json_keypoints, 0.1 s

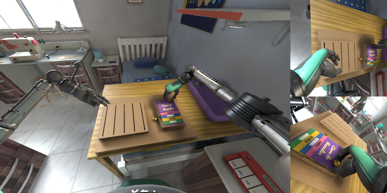R 573 -189 85, -1 0 -100, -14 99 0, 21, tips 15 28 124, 23 64 126, 6 64 126, -10 41 66, -21 39 60. L 451 193 188, -38 -81 -45, -67 -9 73, 21, tips 11 -37 124, 21 -80 125, 4 -67 125, -10 -40 66, -22 -39 59. Base. Head -2 41. Camera 104 -3 556, 73 -2 -69, -3 -100 0
{"right": {"points": [573.7, -189.0, 204.8, 575.6, -209.6, 84.8, 570.0, -168.8, 84.8], "thumb": [14.8, 27.6, 124.4], "index": [23.5, 63.8, 125.6], "middle": [5.8, 63.7, 125.5], "ring": [-9.7, 40.6, 66.0], "little": [-20.9, 38.7, 59.9]}, "left": {"points": [496.5, 289.8, 242.4, 437.2, 190.9, 203.2, 465.0, 194.8, 173.0], "thumb": [11.2, -37.1, 124.5], "index": [21.0, -80.2, 125.4], "middle": [3.8, -66.5, 125.4], "ring": [-9.8, -39.9, 65.9], "little": [-21.5, -38.6, 59.3]}, "base": [0.0, 0.0, 0.000], "head": [-0.030, 0.711]}

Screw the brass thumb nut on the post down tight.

{"right": {"points": [573.9, -190.1, 204.4, 573.9, -208.9, 84.5, 572.0, -171.5, 84.4], "thumb": [14.8, 26.6, 124.4], "index": [23.5, 62.8, 125.6], "middle": [5.8, 58.7, 125.5], "ring": [-9.7, 40.7, 65.9], "little": [-20.6, 38.6, 60.0]}, "left": {"points": [496.6, 290.2, 242.2, 437.3, 191.3, 203.1, 465.1, 195.1, 172.9], "thumb": [11.1, -37.1, 124.5], "index": [20.3, -79.8, 125.4], "middle": [3.8, -66.5, 125.5], "ring": [-9.8, -40.0, 65.9], "little": [-21.1, -38.6, 60.0]}, "base": [0.0, 0.1, 0.000]}
